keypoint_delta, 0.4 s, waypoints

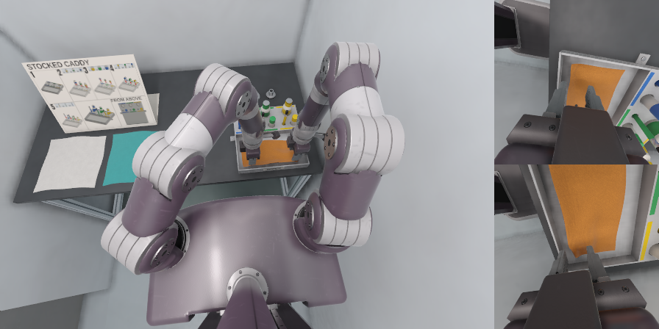R 194 786 401, 0 100 0, -10 0 99, 39. L 17 786 382, 0 100 0, -9 0 100, 39. Base. Head -6 66. Camera 854, 0 91 41, 100 0 0

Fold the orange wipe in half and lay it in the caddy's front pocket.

R498459517501499491499500509 L498459518499500508501500490 B500500500
